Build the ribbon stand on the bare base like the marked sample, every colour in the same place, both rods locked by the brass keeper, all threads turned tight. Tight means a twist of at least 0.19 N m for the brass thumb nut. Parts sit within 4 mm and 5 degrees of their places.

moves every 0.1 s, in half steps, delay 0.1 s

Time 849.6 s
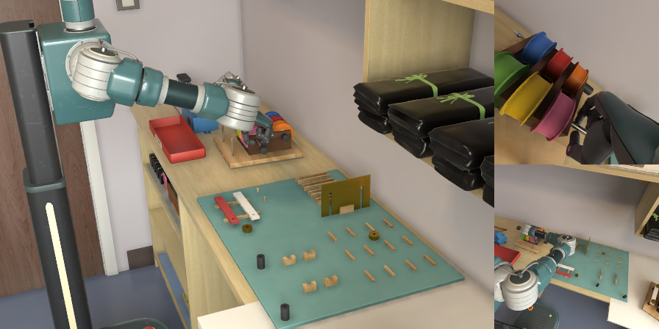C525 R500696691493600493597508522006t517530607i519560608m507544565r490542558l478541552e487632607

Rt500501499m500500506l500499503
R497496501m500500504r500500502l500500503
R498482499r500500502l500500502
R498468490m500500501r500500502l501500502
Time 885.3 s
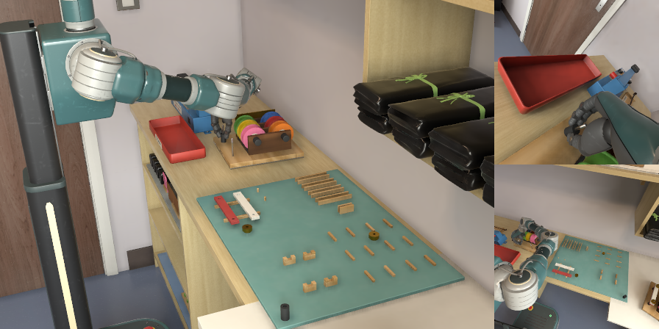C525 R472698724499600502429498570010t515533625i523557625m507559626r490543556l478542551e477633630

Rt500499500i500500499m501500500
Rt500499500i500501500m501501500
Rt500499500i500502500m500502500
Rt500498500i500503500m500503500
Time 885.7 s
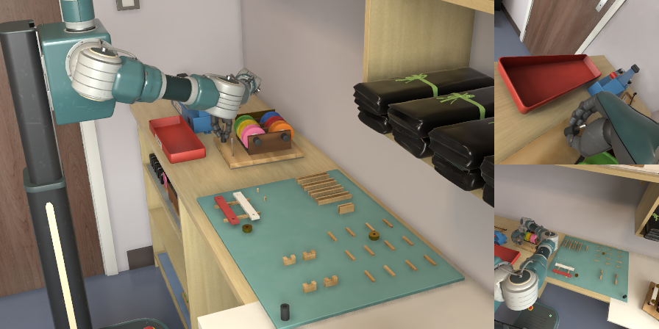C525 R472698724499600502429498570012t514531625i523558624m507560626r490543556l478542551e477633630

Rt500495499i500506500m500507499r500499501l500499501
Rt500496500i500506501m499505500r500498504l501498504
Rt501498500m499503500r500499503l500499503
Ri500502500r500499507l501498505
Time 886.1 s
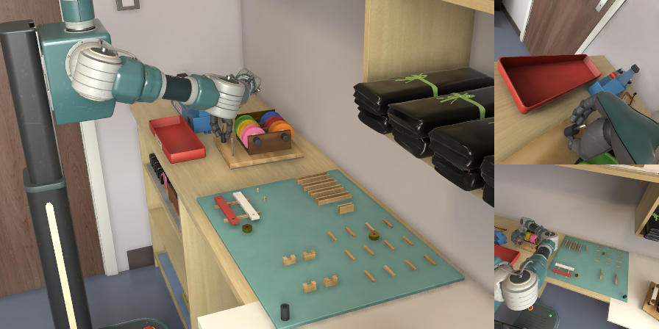C525 R472698724499600502429498570021t514528624i523562625m507565625r490542557l478542552e477633630

R498496499i500501500r500499505l500500503
R498480499r500499505l500500503
R497458496t500498500i500503500m500502500l500500502
R499438488500502500500
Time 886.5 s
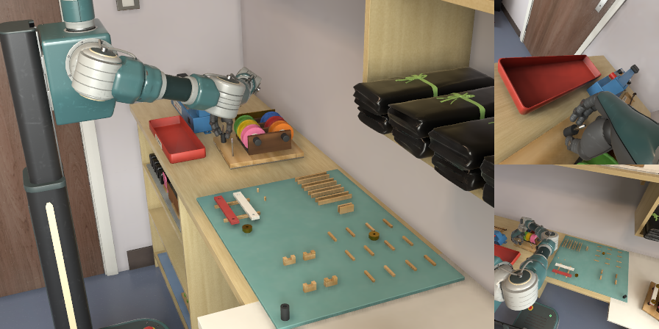C525 R472696724499600502429498570024t515527625i523566625m506567626r490540564l478540557e477632630

R502430474e532462464
R507452438500504500500l500499501
R513480408500508500500
R516498394500510500500
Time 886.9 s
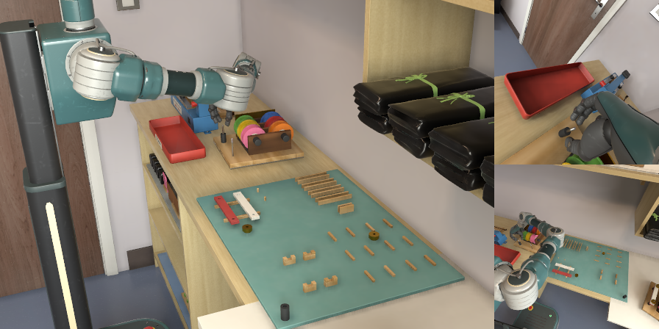C525 R473684717500600502430498572028t515525625i523568625m507568626r490540566l478540559e484625621

R514502393499510502500e527496388
R512504392499510502500l501500500e519494391
R513504395498510499500e510494391
R513506395498510499500e501498393
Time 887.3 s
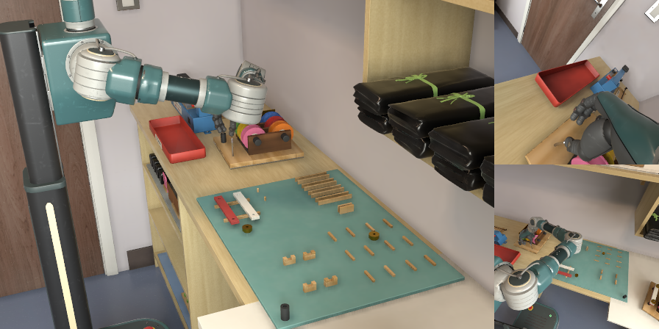C525 R477684694500600502436498577028t515525624i523568625m507568626r490540566l478539559e491625596

R515504395499510502500e493496394
R515504395499508502500e487494397
R514504397497508501500e480492398
R512504396497510501500e473490399
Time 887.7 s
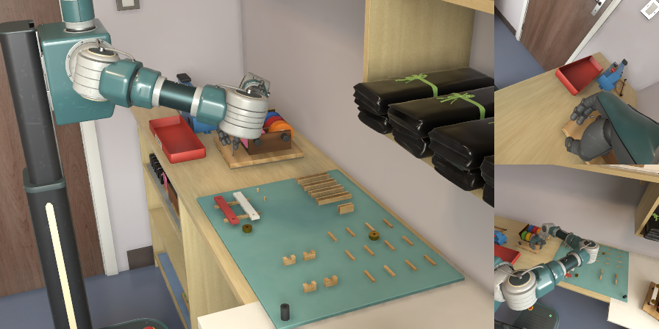C525 R481685670500600502442498581028t515525624i523568625m507568626r490540566l479539559e490623572

R514502397498510499500e466488400
R515504395500508500500e459486403
R515504395499508502500
R512504396497510501500
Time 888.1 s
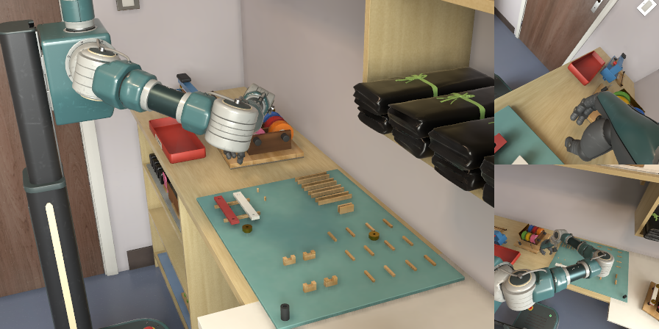C525 R484685647500600502448498585028t515525624i523568625m507568626r490540566l479539559e483621550

R514502397498510499500
R514502397500510500500
R514502397500510500500
R515504395497510501500
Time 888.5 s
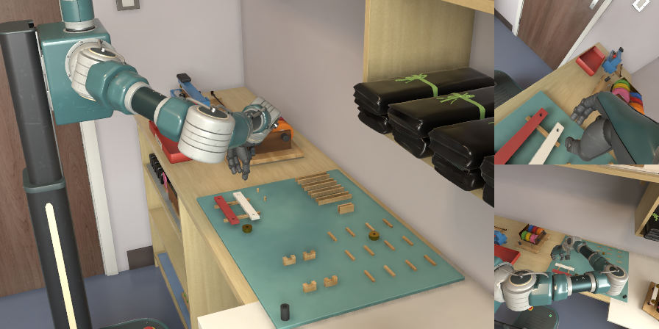C525 R488686624500600502454498589028t515525624i523568625m507568626r490540566l479539559e471617531

R515504395497508501500
R514504397500508500500
R514504397500510500500
R515502395498510499500
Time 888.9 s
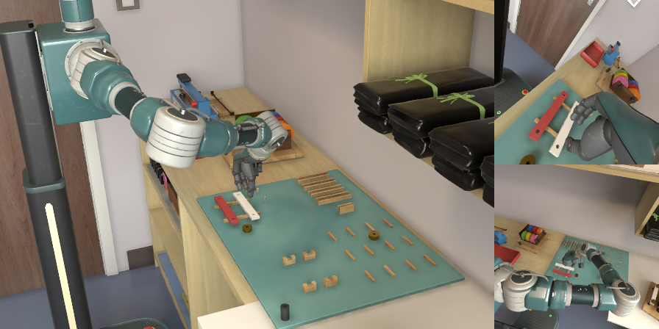C525 R491687603500600501460499592028t515525624i523568625m507568626r490540566l479539559e457612519

R515502395497510501500
R516504398497510501500
R514504397500510500500
R515502395500508500500
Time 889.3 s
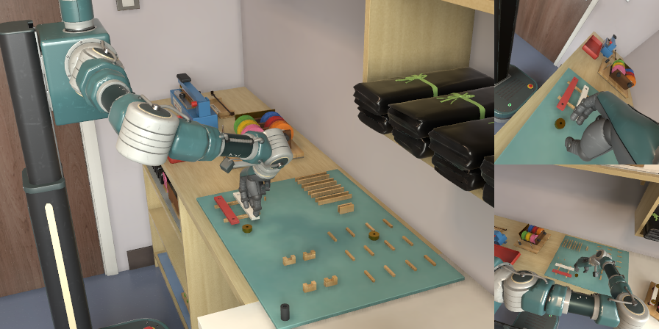C525 R495688577500600500468499595028t515525624i523568625m507568626r490540566l479539559e447607512

R515502395498508499500
R516504398498510499500
R514504397500510500500
R515502395500510500500
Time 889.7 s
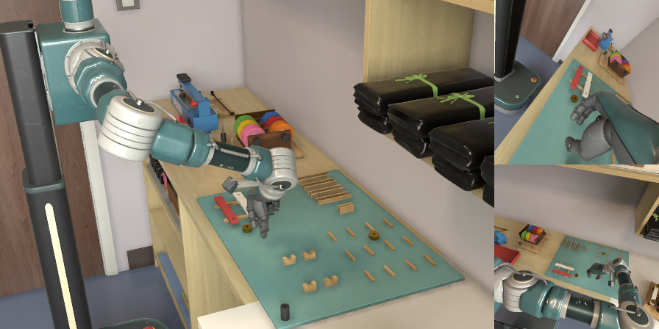C525 R499689554500600501475499597028t515525624i523568625m507568626r490540566l479539559e440603509

R515502395497510501500
R515504395497510501500
R514504397498510499500
R514504397498508499500
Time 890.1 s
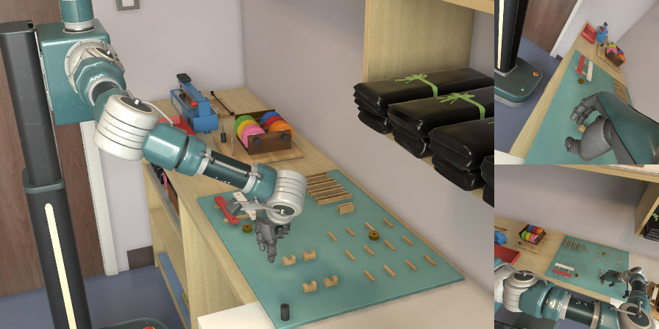C525 R502689530500600500482500598028t515525624i523568625m507568626r490540566l479539559e440603509

R514504397498508499500
R516506403498510499500
R513510412498510499500e554538525
R507522443e553534529
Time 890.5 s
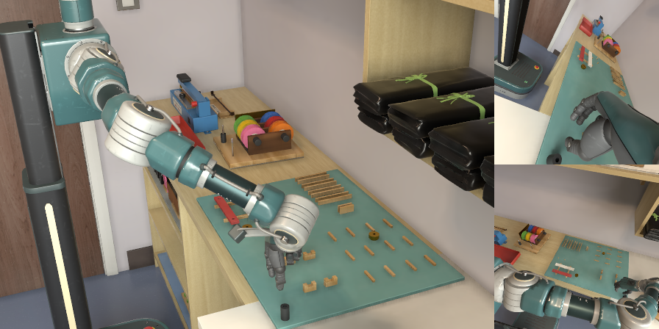C525 R506690508500600500489500599028t515525624i523568625m507568626r490540566l479539559e445607511

R504526475e539532524
R498518495
hold
hold
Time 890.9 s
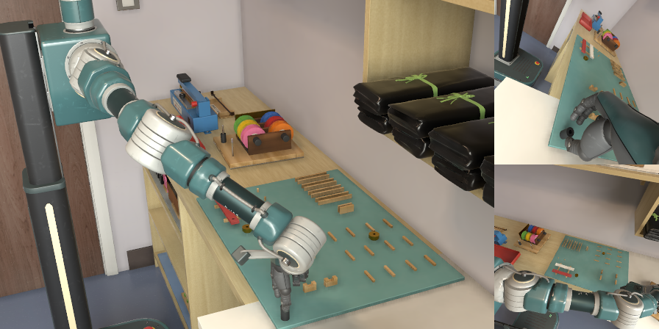C525 R507695499500600500491500600028t515525624i523568625m507568626r490540566l479539559e452613515

hold
hold
hold
R497498505
hold
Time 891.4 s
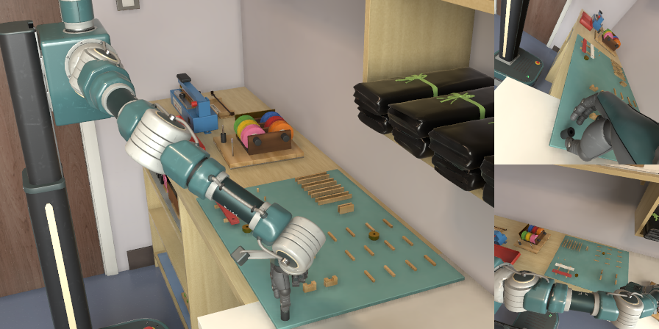C525 R507695499500600499491501600028t515525624i523568625m507568626r490540566l479539559e452613515

R496496504
hold
hold
hold
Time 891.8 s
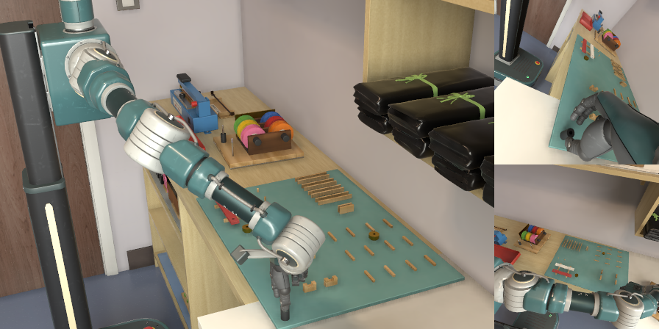C525 R507695500500600499491501600028t515525624i523568625m507568626r490540566l479539559e451612515

R499510502
R501520498500502500500
R501522498
R497516501
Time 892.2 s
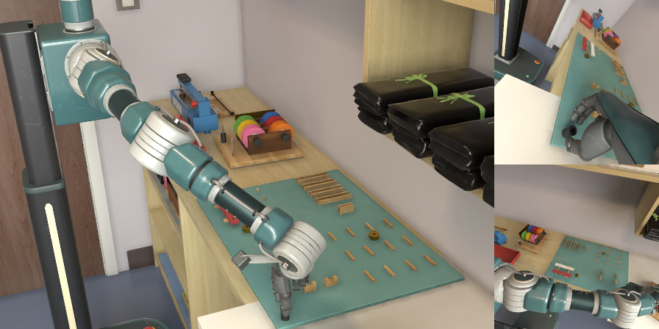C525 R508698499500600499492501600028t515525624i523568625m507568626r490540566l479539559e453614516

R496508503
hold
hold
Rt500503500i500498500m500496500
Rt500506500i500496500m500494500
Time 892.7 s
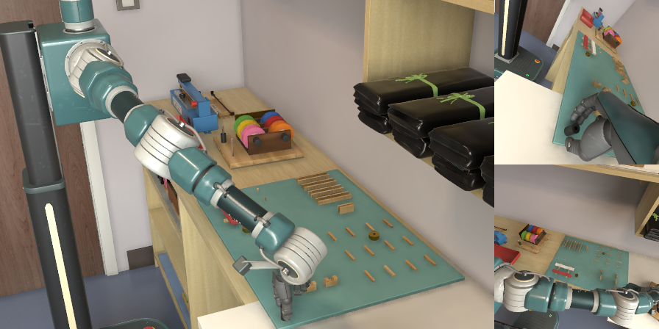C525 R508700499500600499492501600028t515525624i523568625m507568626r490540566l479539559e455617518

Rm500494500
Rt500505500i500496500m500494500
Rt500504500i500496500m500494500
Rt500505500i500496500m500494500
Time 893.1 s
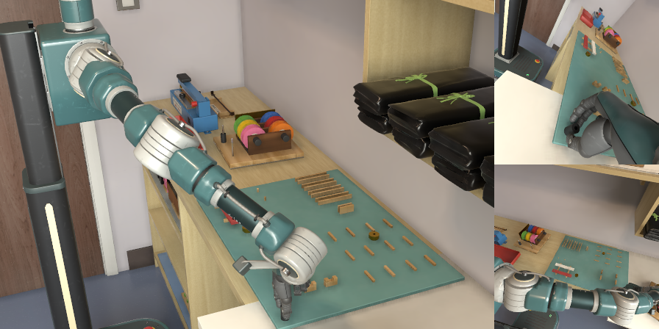C525 R508700499500600499492501600017t515531625i523564625m507562626r490540566l479539559e455617518

Rt500500499i500496500m500499499
Rt500500499i500496500
Ri500496500
Ri500495500
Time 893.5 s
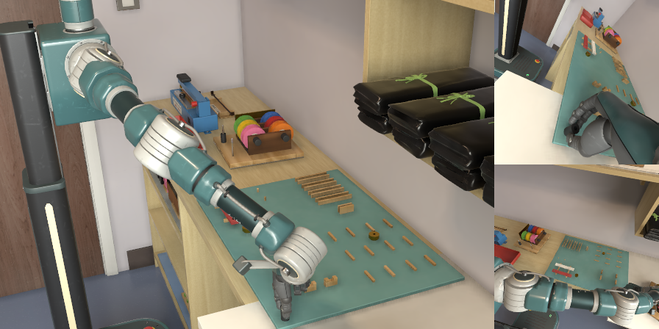C525 R508700499500600499492501600013t515531624i524559625m507560626r490540566l479539559e455617518

Rt500505499i500499499m500497499
Rt501510497i499498498m499495498r500501498l500500498
Rt502514496i499496498m499494498r500500497
Rr500500497l501500497
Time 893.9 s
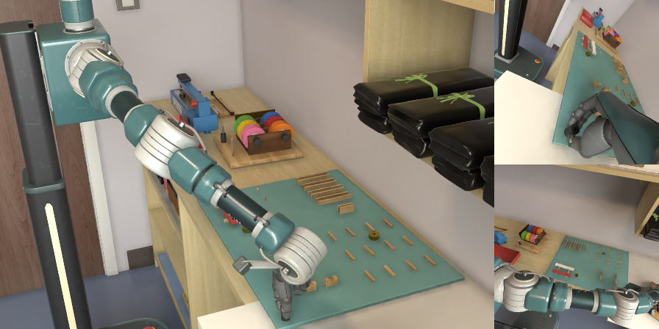C525 R508700499500600499492501600011t515532624i524558625m506559625r490540565l479539559e455617518

Rt501507498i499497499m500496498r500500497
Ri499496499r500500497l501501498
Rr500500497l500500498
R496494504r500500497l500500498
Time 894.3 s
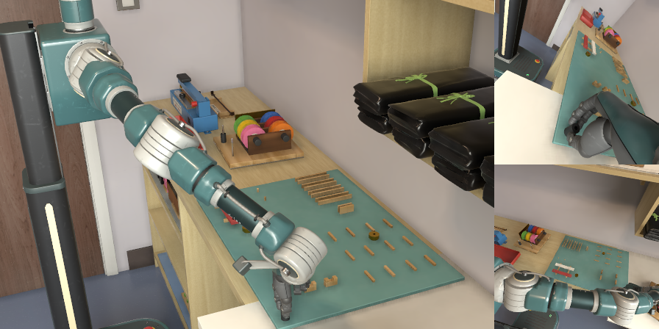C525 R508700499500600499492501600010t515533624i523558625m506559625r490540561l479539556e455617518

R495482511500498500500
R493472523r500501497l500501498
R490474555500494500500
R483482586500490500500
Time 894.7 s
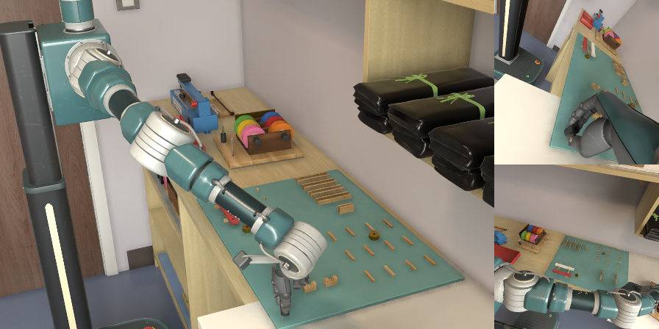C525 R508698501500600499491501600010t515533624i524558625m506558625r491540558l479540553e452613516

R482488601500488500500r499501499l500501499
R482488605502488501500t500509498
R483488608502488501500t500510497i499495498m500495498r499501499l500501499
R482488605502488501500t500509498i499496498r500502499
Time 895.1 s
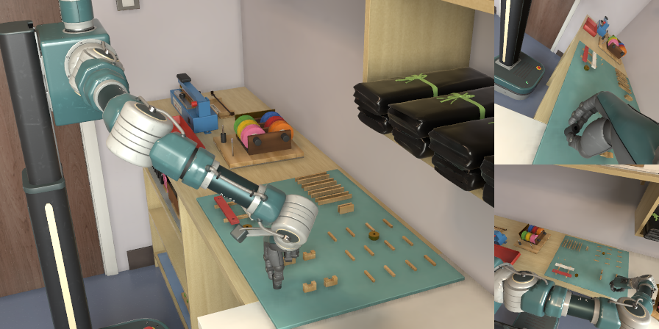C525 R505695518500600499484501599010t515533624i524558625m506558625r490541557l479541552e444606511

R482490605502488501500t501507499i499497499m500496499
R483490604502488501500t501507498
R483488604502488501500
R483488604502488501500
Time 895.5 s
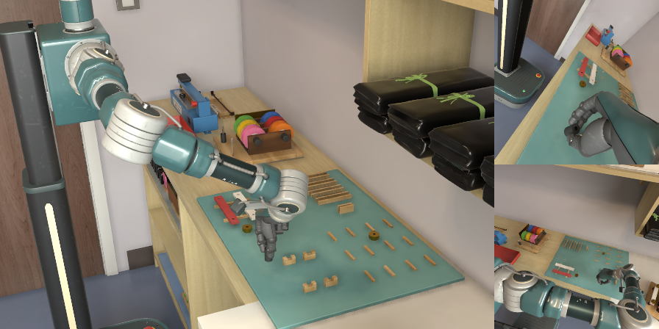C525 R502693544499600500474500597010t514533624i523558625m506559625r490543556l478542551e443605510

R482490605501488498500
R482490605501488498500
R483488604502488501500
R483490604502488501500
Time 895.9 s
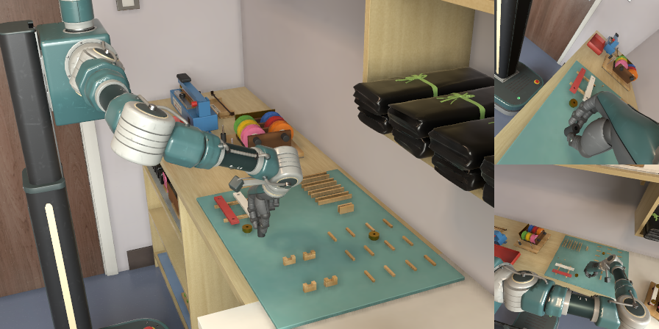C525 R498691567499600500465500594010t514533624i523558625m506559625r490543556l478542551e446607512

R483490604502488501500e542512524
R483490604502488501500e547516531
R483488604500488500500e548518533
R482492603500488500500
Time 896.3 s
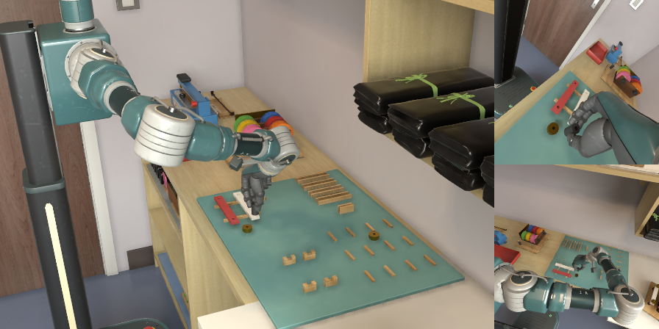C525 R496689587498600501458498591010t514533624i523558625m506559625r490543556l478542551e456611518

R483490604503488499500
R483490604502488501500
R483490604500488500500
R483490604500488500500
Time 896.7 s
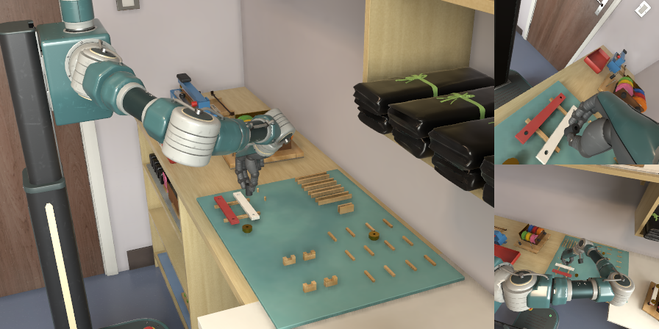C525 R492687612498600501448497586010t514533624i523558625m506559625r490543556l478542551e467616528

R483488604502488501500e554516570
R483488604503488499500t502507498m500495497e552508574
R483490604501488498500
R483492604500488500500
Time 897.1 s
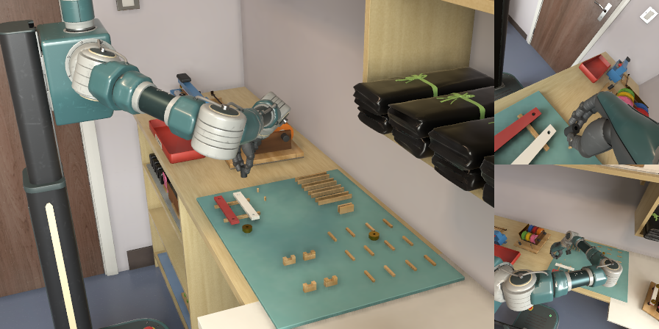C525 R489685635497600502441497580010t515533624i523558625m506559625r490543556l478542551e479620543

R483490604502488501500
R483490604502488501500
R483490604503490499500e528506595
R483490604501490498500e524500599
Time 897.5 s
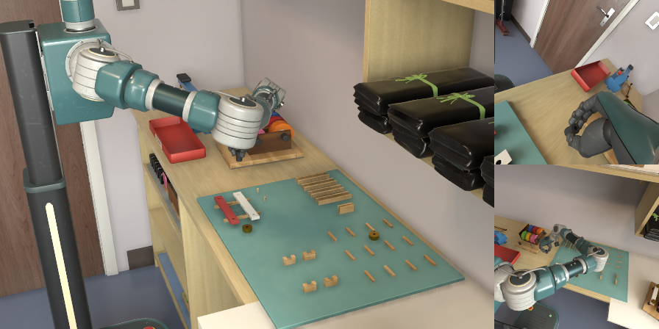C525 R486683658496600502434496575010t516533624i523558625m506558624r490543556l478542551e488623564

R483490604500488500500t500509498i500496499e516504602
R483490604502488501500t500507498m500496499e509504606
R484490597503488499500t500508498
R486492589501490498500t501509497i499496498m499495498
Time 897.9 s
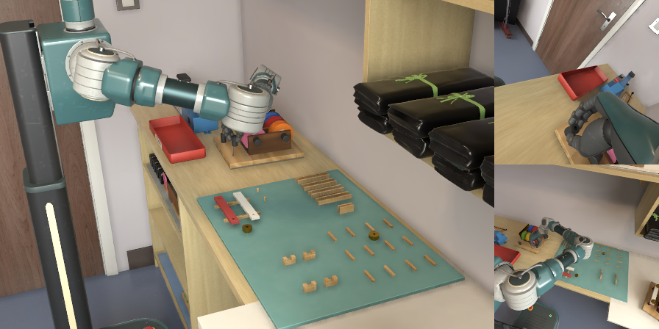C525 R482681681495600502427495569010t515533624i524558625m507558625r490543556l478542551e492624587

R489496566500492500500t501508498
R493502541t501507498i499497499
R495504518503498499500t501508498i499496499m500495498
Rt501507498i499497499m500496498
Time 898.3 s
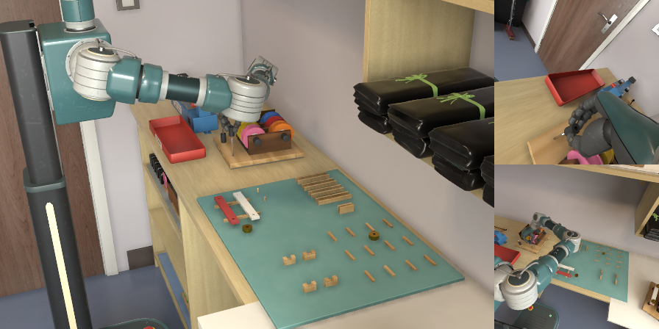C525 R480681695495600502423495564010t515533624i524558625m506558625r490543556l478542551e490625602

hold
hold
hold
hold
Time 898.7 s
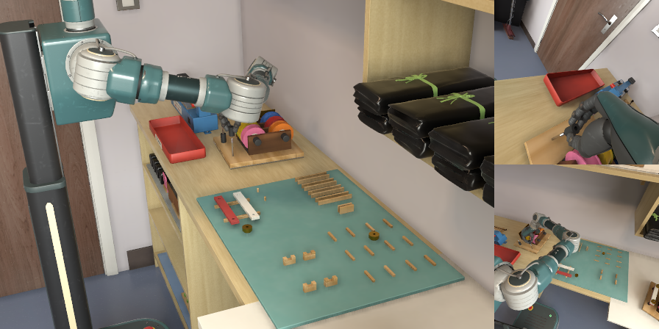C525 R480681696496600503423495564010t515533624i523558625m506558625r490543556l478542551e490625603

hold
R498500499
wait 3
R496502500498500499500
R496504500496500500500
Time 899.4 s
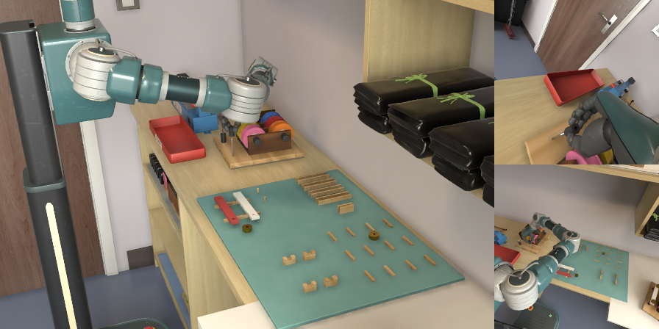C525 R480681696496600503423495564010t515533624i523558625m506558625r490543556l478542551e490625602

R497506501494500499500
R497506501495500497500
R497506501495500497500
R496506500
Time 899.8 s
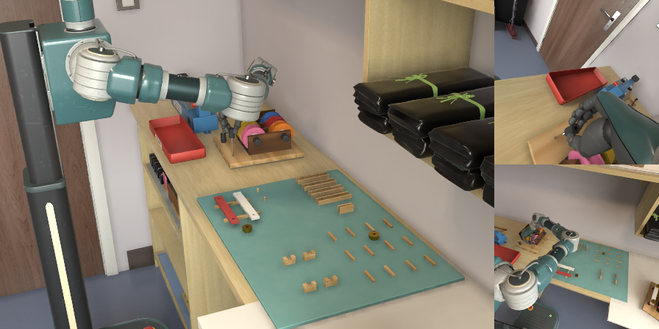C525 R480683695497600499423498564010t515533624i523558625m506558625r490543556l478542551e490625604

R497506501
R497506501
R497506501
R497508501
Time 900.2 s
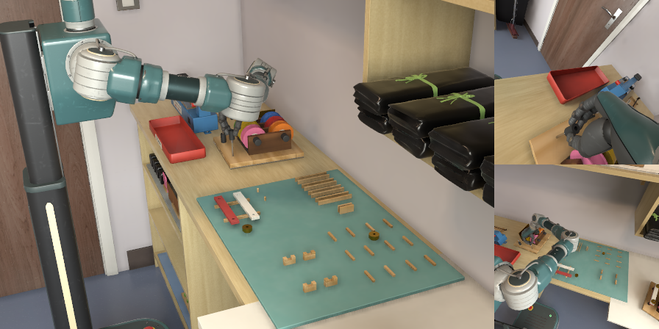C525 R480684695497600498423499564010t515533624i523558625m506558625r490543556l478542551e490625605

R497510501
R497510501
Rt500507498
hold
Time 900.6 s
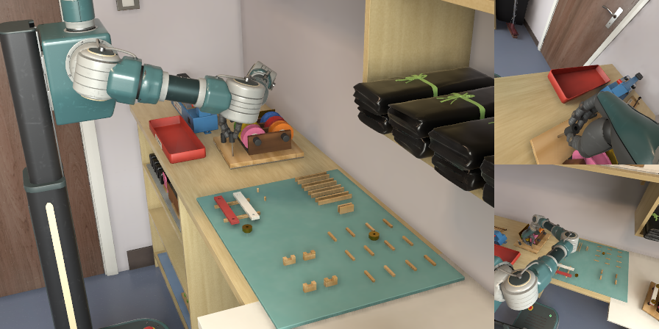C525 R480686695497600498423499564010t515533624i523558625m506558625r490543556l478542551e489626605

hold
R497500501
R499504502e500498504
R499518502e497504505
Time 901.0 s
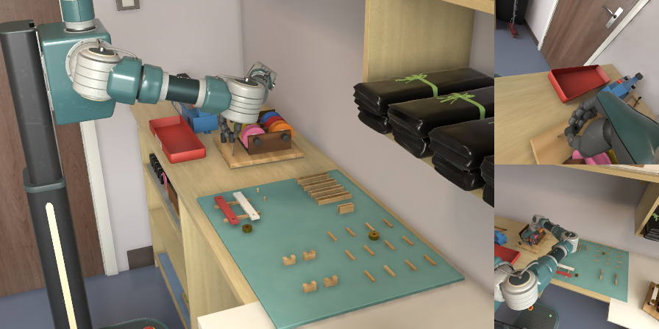C525 R480686695497600498423499564010t515533624i523558625m506558625r490543556l478542551e489626605

R497532501e495514506
R497544501e490524506
R497546501e489526508
R497536501e492520507
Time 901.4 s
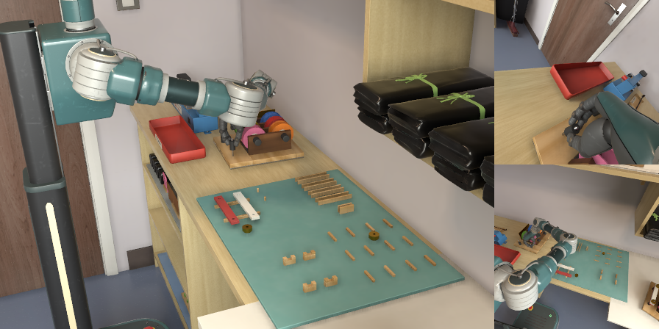C525 R480694695497600498423499564010t515533624i523558625m506558625r490543556l478542551e488629606

R499524502e495512506
hold
R497502501
hold
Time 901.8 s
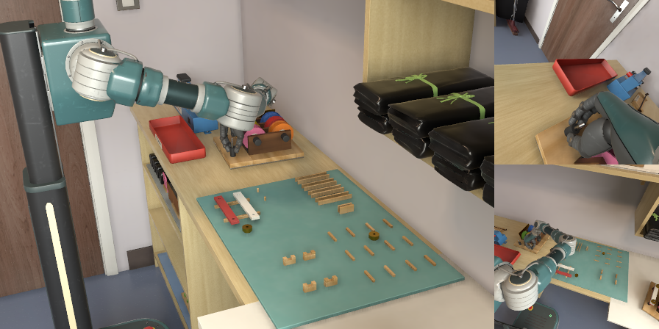C525 R480698695497600498423499564010t515533624i523558625m506558624r490543556l478542551e487632607

hold
Rt500504499i500498499m500498499
Rt500501500i500501500m500499500
Rt500499500m500501500
Rt500498500i500502500m500502500
Rt500498500i500502500m500503500
Rt500497500i500503500m500503500
Rt500497500i500505500m500505500r500499502l500499501
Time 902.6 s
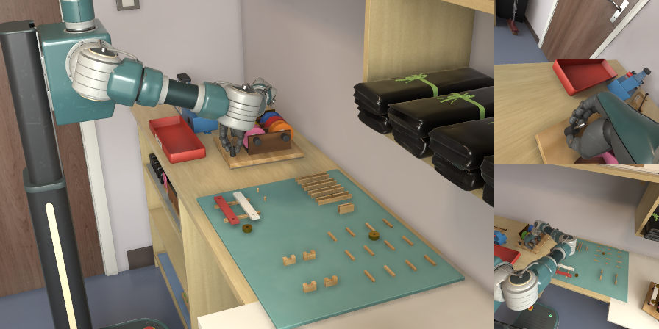C525 R480698695497600498423499564016t514530624i523560625m506561625r490543556l478542551e487632606

Ri500505500r500498504l500499503
Rm500503500r500497505l500499503
Rt501500500r500499506l501498506
R497494501l500500503
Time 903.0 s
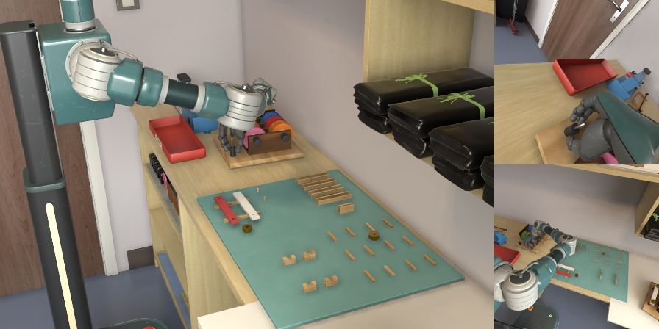C525 R480698695497600498423499564023t514527624i523565625m506565625r490540560l478540554e487632606

R497484501r500500504l500500503
R497470501
R497460501l501499502
R497462501r500500501l501500501
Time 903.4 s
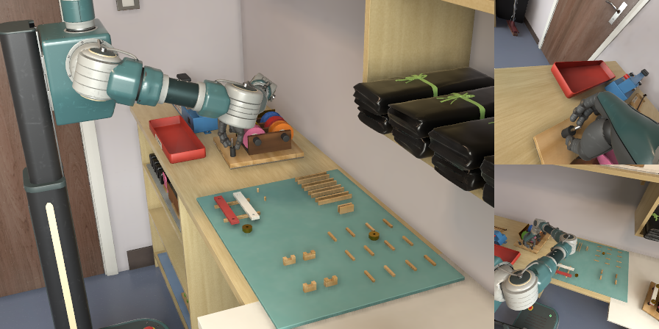C525 R480694695497600498423499564023t515527624i523566625m506566625r490540565l478540558e488630606

R497470501l501500501
R497482501
hold
hold
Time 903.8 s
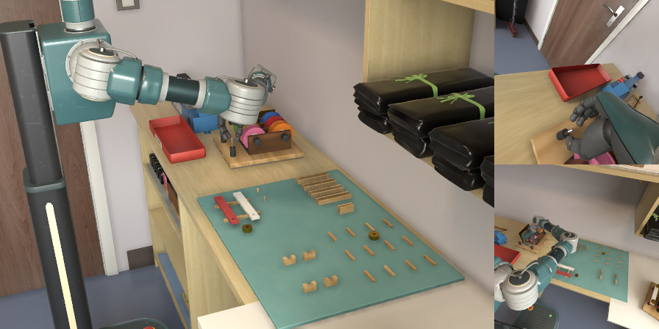C525 R480688696497600498423499564023t515527624i523566625m506566625r490540566l479539559e489627605

hold
Rt500499500i500503501
Rt500491502i499512503m500493496
Rt500477502i497526502m499482478
Rt500467500i493532499m500480462
Rt500470497i493526496m501487462
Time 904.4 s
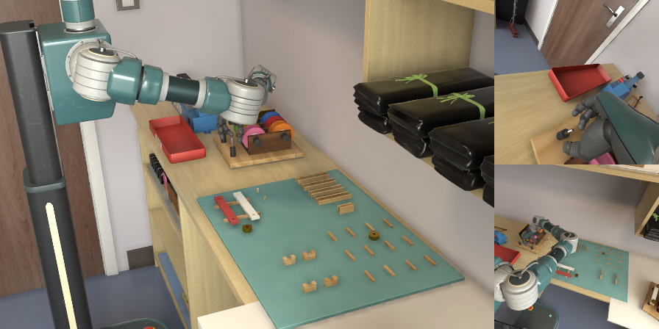C525 R480688696497600498423499564035t515518626i522579628m505556617r490540566l479539559e489627605

Rm501497474
hold
Rm500500495
hold
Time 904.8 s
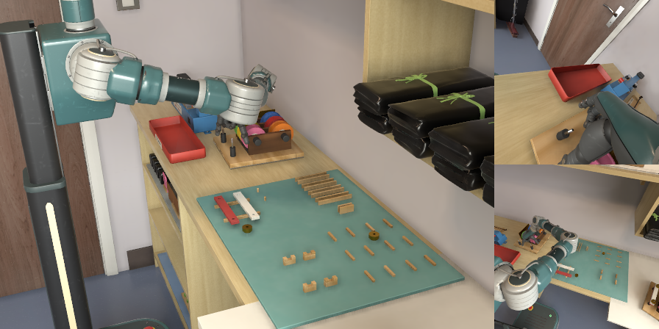C525 R480688696497600498423499564071t515488623i516605624m506544575r490540566l479539559e489627605

hold
Re499494502
Re496488503
R499502502e493486505
Re492486507
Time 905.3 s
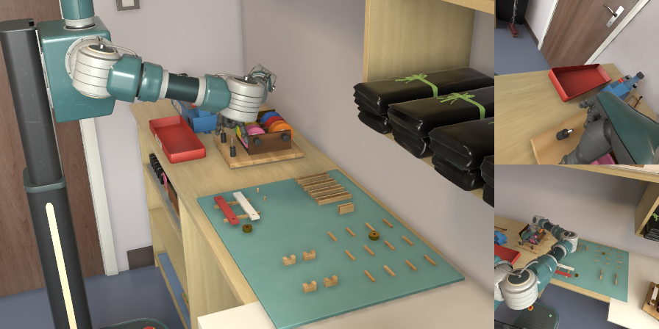C525 R480688696497600498423499564071t515488623i516605624m506544575r490540566l479539559e489626605

R497502501e491486504
R497498501e490484506
Re490482506
Re492484507
